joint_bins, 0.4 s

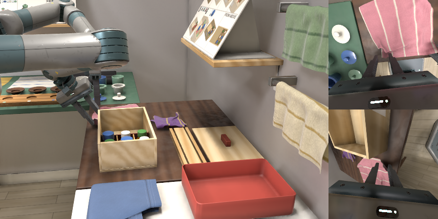R joints 92 -1 -111 129 -132 86 50, 445 107 41, 50 18 -85, -87 11 -49, 34. L joints 108 58 -123 131 85 -71 70, 451 304 48, 0 0 -100, -1 -100 0, 40. Torso joints 629. Base. Camera 476 -1122 532, 18 92 -35, 98 -19 0

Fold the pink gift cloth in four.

128 126 128 130 129 130 131 68 131 128 126 129 130 128 128 80 130 128 128 128
